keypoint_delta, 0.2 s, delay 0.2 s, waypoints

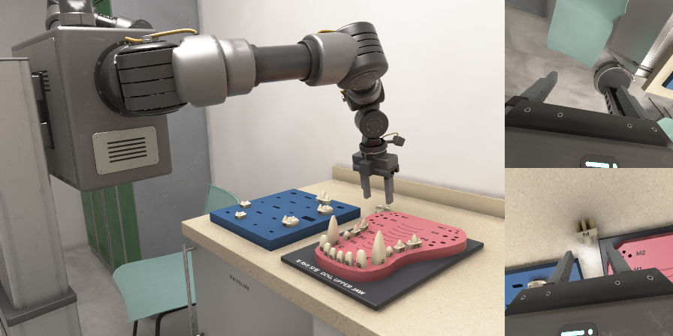R 321 337 1024, 14 98 11, 61 0 -79, 59. L -360 132 1416, 0 100 0, 65 0 -76, 110. Base. Camera 400, -1 23 97, 100 5 0

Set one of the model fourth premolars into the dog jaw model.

R493510494540483534541484535 L500500500 B500500501
